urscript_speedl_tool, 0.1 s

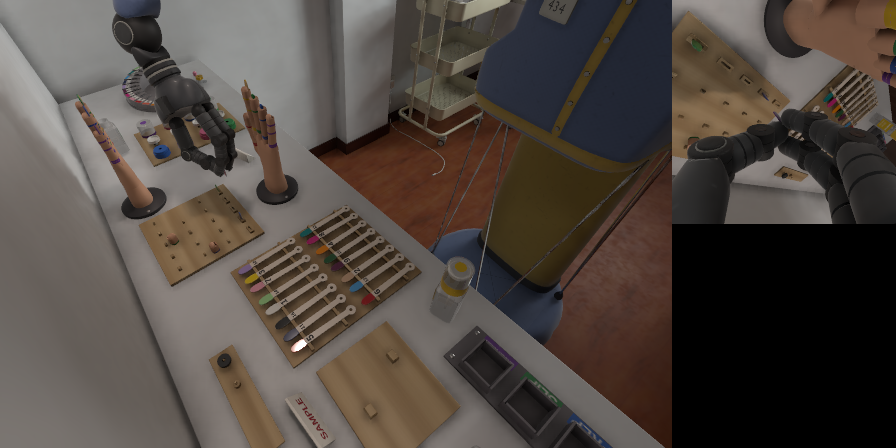R -262 443 560, 38 85 -37, 89 -44 -8, 0, tips 0 -7 175, 15 6 177, -15 4 177. Base. Camera 1365, -4 75 66, 100 5 0

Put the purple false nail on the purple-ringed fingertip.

speedl(in_tool([-0.024, 0.152, -0.146, 0.00, -0.01, 0.03]), a=5)
rq_move(255)
set_thumb([0.000, 0.000, 0.000])
set_index([0.000, 0.000, 0.000])
set_middle([0.000, 0.000, 0.000])
set_base([0.000, 0.000, 0.00])
